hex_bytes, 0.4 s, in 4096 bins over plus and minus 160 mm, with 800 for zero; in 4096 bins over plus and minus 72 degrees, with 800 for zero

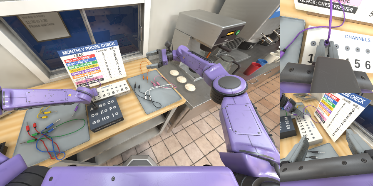R 55 366 571, -96 28 9, 0 -30 95, 94. L -333 519 415, -28 71 65, 92 0 40, 12. Base. Head 0 52. Camera 596, 0 78 62, 100 0 0

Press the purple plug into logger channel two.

8008008008008008000007C47FE8377FC8047FCFFF800800800800800
